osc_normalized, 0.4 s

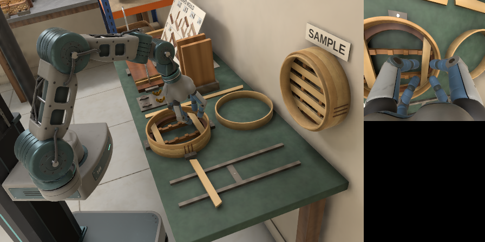R 466 187 77, 23 10 -97, 94 -28 19, 41, tips 0 -30 157, 30 0 157, 0 30 157, -30 0 157. Base. Camera 624 -701 720, -17 79 -59, 98 11 -15

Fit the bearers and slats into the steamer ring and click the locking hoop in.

[-0.227, 0.236, 0.153, -0.186, 0.087, 0.687, 0.49, 0.000, 0.000, 0.000, 0.000, 0.000, 0.000, 0.000, 0.000, 0.000, 0.000, 0.000, 0.000, 0.000, 0.000, 0.000]
